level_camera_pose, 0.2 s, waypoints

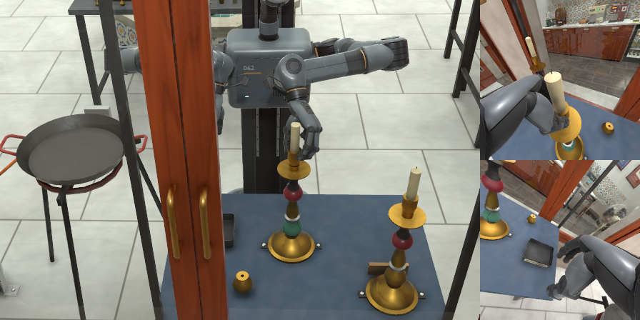R -107 1066 1480, 0 100 0, -34 0 -94, 60, tips 17 8 123, 27 85 125, 6 85 124, -13 40 67. L 119 959 1258, -32 88 -34, -74 -1 68, 27, tips 16 -25 123, 25 -68 124, 6 -70 124, -14 -43 56. Base. Camera 1314, -2 61 79, 100 3 0
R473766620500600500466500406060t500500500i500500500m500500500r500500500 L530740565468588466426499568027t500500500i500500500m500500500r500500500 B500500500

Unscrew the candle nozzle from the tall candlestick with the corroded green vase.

L530738564489588454402499522013t505467488i499517495m500517493r500500501
